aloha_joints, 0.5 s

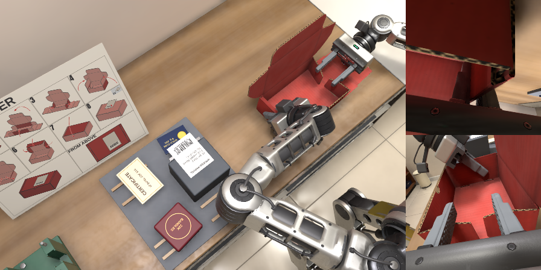R joints 53 48 -61 83 145 -65 94, 470 -104 74, -7 98 -19, 100 7 -2, 50. L joints 92 31 -102 117 47 -81 96, 483 89 37, 62 4 -78, -6 100 0, 9. Torso joints 378. Camera 201 541 1059, 31 -23 -92, -59 -81 1
[1.599, 0.548, -1.782, 2.038, 0.828, -1.419, 1.676, 0.08, 0.932, 0.835, -1.056, 1.442, 2.539, -1.139, 1.642, 0.46, 0.378]

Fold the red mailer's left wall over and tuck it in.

[1.554, 0.537, -1.808, 2.006, 0.782, -1.393, 1.682, 0.06, 0.929, 0.830, -1.066, 1.424, 2.525, -1.141, 1.640, 0.47, 0.377]
